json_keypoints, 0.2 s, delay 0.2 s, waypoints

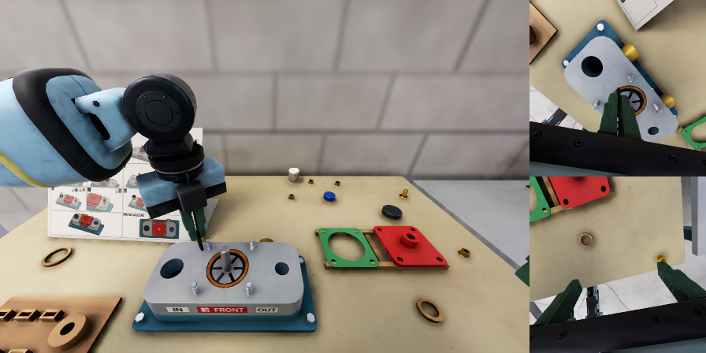R 370 -390 184, 0 -1 -100, -5 -100 1, 110. L 473 120 155, 0 1 -100, 58 -81 -1, 4. Base. Camera 236 0 408, 86 0 -51, 0 -100 0
{"right": {"points": [370.4, -389.1, 303.9, 373.8, -325.2, 183.4, 366.8, -455.0, 184.4]}, "left": {"points": [473.7, 119.2, 275.4, 480.2, 110.1, 155.3, 466.3, 129.5, 155.5]}, "base": [0.0, 0.0, 0.000]}

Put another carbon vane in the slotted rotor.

{"right": {"points": [370.5, -388.6, 304.0, 373.9, -324.5, 183.6, 366.9, -454.4, 184.5]}, "left": {"points": [480.0, 85.8, 263.4, 485.5, 76.5, 143.4, 475.5, 93.8, 143.3]}, "base": [0.5, 0.0, 0.000]}
